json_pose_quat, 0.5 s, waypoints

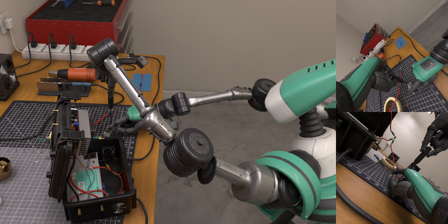R 645 361 -7, 33 40 -86, 54 66 52, 0, tips 33 78 94, 28 110 122, 5 40 64, -10 37 59, -22 37 55. L 676 380 158, 13 3 -99, -73 68 -8, 3, tips 15 -36 124, 15 -62 125, 7 -45 63, -10 -43 56, -22 -42 51. Camera -68 870 685, 58 -58 -56, -69 -72 3
{"right": {"position": [0.645, 0.361, -0.007], "rotation": [0.093, 0.325, 0.907, 0.252], "gripper": 0.000, "thumb": [0.033, 0.078, 0.094], "index": [0.028, 0.110, 0.122], "middle": [0.005, 0.040, 0.064], "ring": [-0.010, 0.037, 0.059], "little": [-0.022, 0.037, 0.055]}, "left": {"position": [0.676, 0.380, 0.158], "rotation": [0.063, -0.402, 0.913, -0.014], "gripper": 0.003, "thumb": [0.015, -0.036, 0.124], "index": [0.015, -0.062, 0.125], "middle": [0.007, -0.045, 0.063], "ring": [-0.010, -0.043, 0.056], "little": [-0.022, -0.042, 0.051]}}

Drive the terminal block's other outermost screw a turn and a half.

{"right": {"position": [0.646, 0.361, -0.010], "rotation": [0.092, 0.326, 0.908, 0.245], "thumb": [0.032, 0.078, 0.094], "index": [0.029, 0.106, 0.123]}, "left": {"position": [0.677, 0.378, 0.164], "rotation": [0.061, -0.708, 0.703, -0.022], "gripper": 0.000, "thumb": [0.018, -0.055, 0.117], "index": [0.019, -0.043, 0.118], "middle": [0.007, -0.045, 0.064], "ring": [-0.010, -0.042, 0.056], "little": [-0.021, -0.041, 0.052]}}
